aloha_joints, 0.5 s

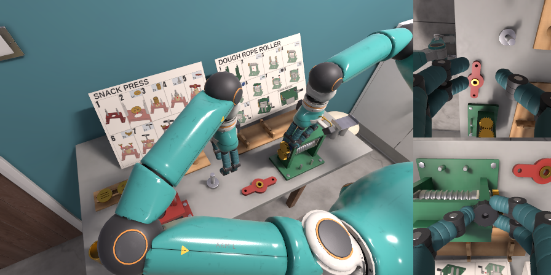R joints 136 45 -77 114 113 -87 5, 365 11 165, 1 0 -100, -6 100 0, 15, tips 0 -15 145, 12 16 146, -12 19 147. L joints 124 99 -65 126 -59 103 60, 364 283 222, -1 0 -100, 100 0 -1, 28, tips 0 23 145, 12 -22 147, -12 -22 147. Torso joints 371. Base. Camera 54 446 726, 61 -24 -75, -41 -91 -5
[2.173, 1.727, -1.129, 2.198, -1.031, 1.796, 1.052, 0.22, 0.000, 0.023, 0.145, 0.012, -0.022, 0.147, -0.012, -0.022, 0.147, 2.379, 0.787, -1.351, 1.995, 1.965, -1.513, 0.092, 0.12, 0.000, -0.015, 0.145, 0.012, 0.016, 0.146, -0.012, 0.019, 0.147, 0.371, 0.000, 0.000, 0.000]

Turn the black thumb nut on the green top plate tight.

[2.173, 1.725, -1.129, 2.195, -1.031, 1.797, 1.052, 0.22, 0.000, 0.024, 0.145, 0.012, -0.022, 0.147, -0.012, -0.022, 0.147, 2.504, 0.799, -1.501, 1.984, 2.046, -1.398, 1.199, 0.00, 0.000, 0.000, 0.139, 0.012, 0.004, 0.142, -0.012, 0.006, 0.143, 0.371, 0.000, 0.000, 0.000]
